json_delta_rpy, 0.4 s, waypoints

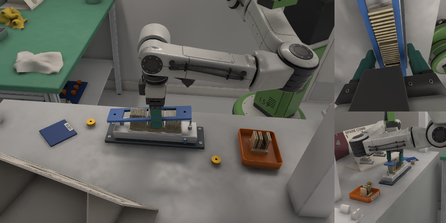R 733 142 91, -5 3 -100, -56 -83 0, 70. Base. Camera 1036 653 608, -42 -64 -65, -85 52 4

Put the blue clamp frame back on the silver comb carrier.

{"arm": {"position": {"x": 8.5, "y": -6.3, "z": 7.4}, "rotation": {"roll": 2.8, "pitch": 3.6, "yaw": 0.1}}}
